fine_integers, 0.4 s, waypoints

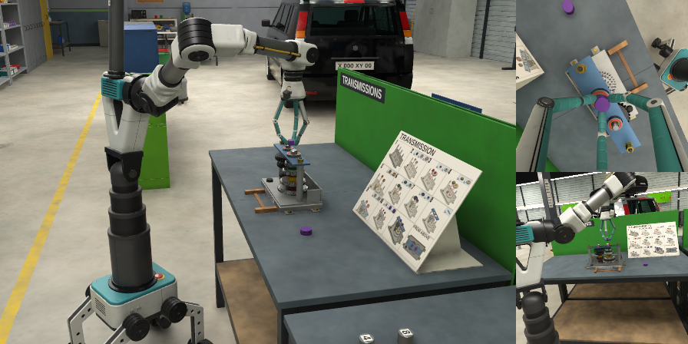R 335 -560 212, -1 0 -100, 0 100 0, 21, tips 0 -17 198, 15 9 198, -14 8 199. Base. Camera -876 -1723 665, 64 70 -32, 74 -67 0
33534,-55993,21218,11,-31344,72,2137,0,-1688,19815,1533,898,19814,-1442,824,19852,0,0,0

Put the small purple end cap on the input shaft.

38143,-49661,20163,20,-31400,-28,661,0,-616,19477,74,79,19309,110,-121,19253,4,-1,-1
